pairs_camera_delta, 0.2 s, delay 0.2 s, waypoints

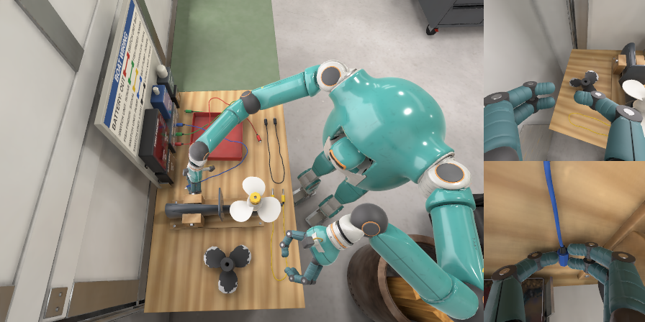R -219 111 1112, -27 62 73, 40 77 -50, 11, tips 0 -17 130, 12 12 130, -12 12 131. L 110 261 656, -68 57 45, -24 -76 61, 25, tips 0 22 129, 12 -21 130, -12 -21 130. Base. Camera 1063, -1 -40 -92

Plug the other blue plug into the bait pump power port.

R: position x=+0 y=+0 z=+3 rotation rx=+0.2 ry=+0.1 rz=+0.0 grip=-11 thumb thumb_x=+0 thumb_y=+19 thumb_z=-14 index index_x=+0 index_y=-16 index_z=-10 middle middle_x=+0 middle_y=-16 middle_z=-12 | L: position x=+0 y=+0 z=+0 grip=+1 thumb thumb_x=+0 thumb_y=+0 thumb_z=+0 index index_x=+0 index_y=+0 index_z=+0 middle middle_x=+0 middle_y=+0 middle_z=+0 | base forward=+0 left=+0 turn_left=+0.0
